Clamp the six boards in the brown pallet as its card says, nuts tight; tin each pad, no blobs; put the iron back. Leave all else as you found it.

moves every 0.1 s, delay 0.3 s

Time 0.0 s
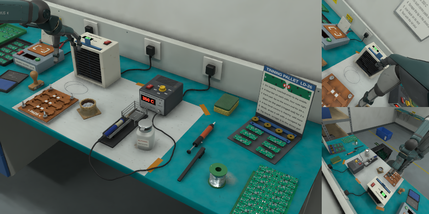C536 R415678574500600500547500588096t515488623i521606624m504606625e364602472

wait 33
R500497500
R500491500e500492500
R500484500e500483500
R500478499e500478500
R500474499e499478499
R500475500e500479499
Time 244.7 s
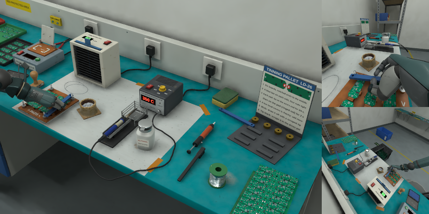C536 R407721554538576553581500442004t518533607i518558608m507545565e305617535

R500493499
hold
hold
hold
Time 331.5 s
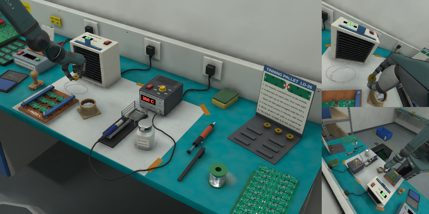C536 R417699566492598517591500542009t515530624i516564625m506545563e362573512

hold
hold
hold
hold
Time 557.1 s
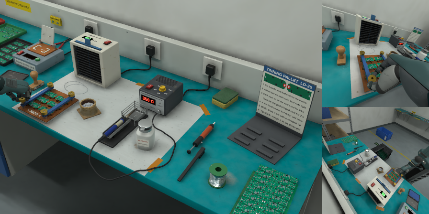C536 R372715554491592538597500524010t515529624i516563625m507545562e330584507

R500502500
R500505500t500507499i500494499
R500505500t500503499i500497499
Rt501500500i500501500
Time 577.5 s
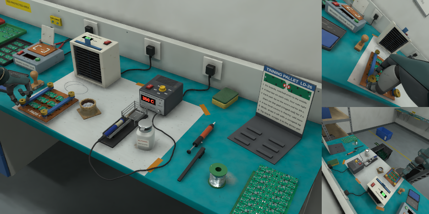C536 R372717555500600500573500569016t515525625i516567625m507545571e328583508

Rt496509499i504492499
Rt504510499i497491498
Rt508510499i494490498
Rt508505500i495493499
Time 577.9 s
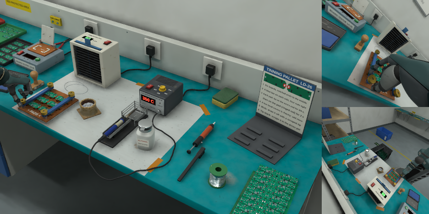C536 R372717555500600500573500569005t499532624i531560625m507545571e328583508

Rt508504500i495495499
Rt508504500i495495498
Rt509504499i494495497
Rt511505498i494495497
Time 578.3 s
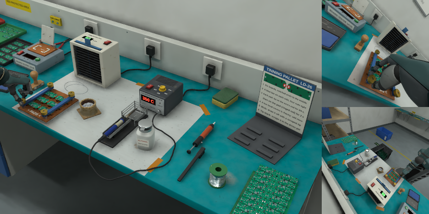C536 R372717555500600500573500569001t503535624i528557625m507545571e328583508

Rt512505498i494495497
Rt512507497i494494497
Rt511508498i495493498
Ri496492498
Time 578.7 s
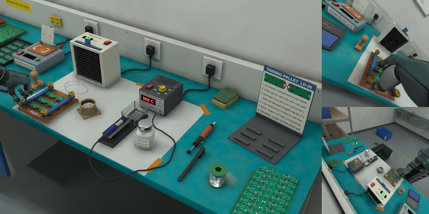C536 R372717555500600500573500569007t507530624i522561625m507545571e328583508

Rt505500500i497501500
Rt503497500i498504500
Rt502496500i499505500
Rt496497500i503504500
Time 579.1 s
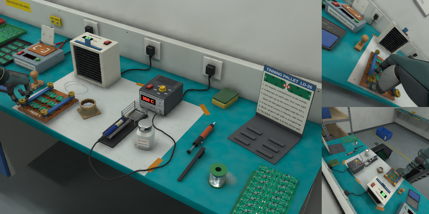C536 R372717555500600500573500569011t515528625i516563625m507545571e328583508

Rt490500500i510500500
Rt484505500i514495500
Rt486508499i514493499
Rt493509499i507492499
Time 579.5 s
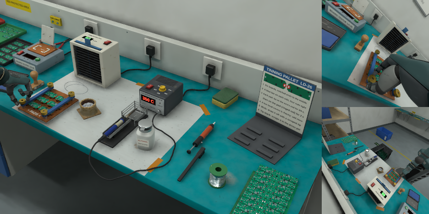C536 R372717555500600500573500569016t512525625i519567625m507545571e328583508

Rt501509499i499492498
Rt507510499i495490498
Rt509506500i495492498
Ri496494499
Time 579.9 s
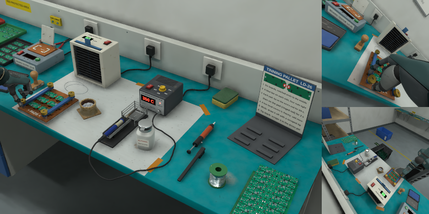C536 R372717555500600500573500569003t500534624i531558624m507545571e328583508

Rt508505500i495495498
Rt508505499i494495498
Rt510504498i493495497
Rt511505498i493495497
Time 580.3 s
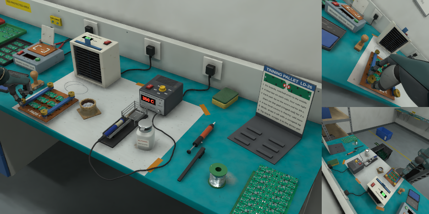C536 R372717555500600500573500569002t503534624i528558625m507545571e328583508

Rt512506498i494494497
Rt512508498i495493498
Ri496492498
Rt506500500i496501500
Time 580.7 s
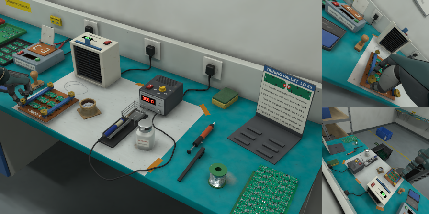C536 R372717555500600500573500569008t508530624i521562625m507545571e328583508

Rt505498500i498503500
Rt504496500i499505500
Rt501497500i501504500
R500500500t493499500i507502500
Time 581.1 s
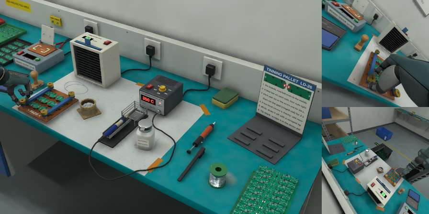C536 R372717554500600500573500569012t514527625i515564625m507545571e328583508

Rt486503500i513497500
Rt484507500i515493500
Rt490508499i510492499
Rt498509499i502491499
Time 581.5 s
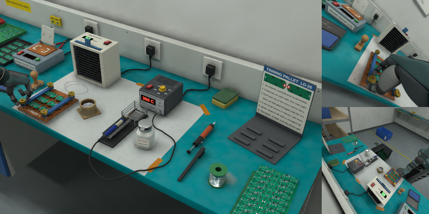C536 R372717555500600500573500569016t509525625i522567626m507545571e328583508

Rt505510499i496490498
Rt508510499i494490498
Rt508505500i495494498
Rt508504500i495494498
